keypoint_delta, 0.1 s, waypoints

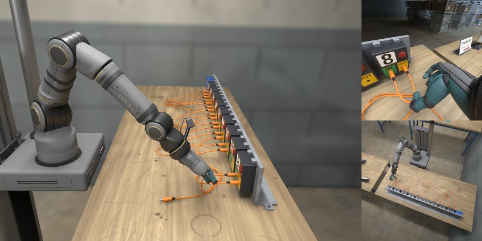R 94 492 723, 40 80 46, 56 18 -81, 24, tips 13 14 91, 13 65 91, 6 36 62. Base. Camera 1422, 1 40 92, 100 -3 0

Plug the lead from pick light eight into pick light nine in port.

R521498483414507504438502547t500500501i499500500m500500499 B500500500
